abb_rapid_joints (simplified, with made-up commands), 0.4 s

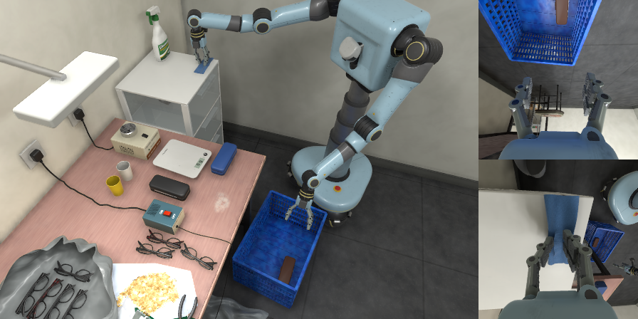R joints 69 29 30 12 -103 -73, 593 -536 900, -6 5 -100, -74 66 8, 19. L joints 22 0 41 -26 -40 56, 521 312 503, 37 29 -88, -62 78 -1, 88. Torso joints 403. Camera 1113 885 1840, -30 -59 -75, -89 46 -1
T_ROB_R: MoveAbsJ [69.2,28.9,30.3,12.4,-103.1,-73.0], v10, fine, tool0;
T_ROB_R: g_MoveTo 18.6;
T_ROB_L: MoveAbsJ [22.4,0.4,40.7,-26.1,-39.8,55.7], v10, fine, tool0;
T_ROB_L: g_MoveTo 87.7;
Set_torso [402.7];

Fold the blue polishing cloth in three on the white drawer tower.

T_ROB_R: MoveAbsJ [65.5,29.2,34.8,13.0,-100.1,-68.5], v50, fine, tool0;
T_ROB_R: g_MoveTo 30.2;
T_ROB_L: MoveAbsJ [22.4,0.4,40.7,-26.2,-39.8,55.8], v10, fine, tool0;
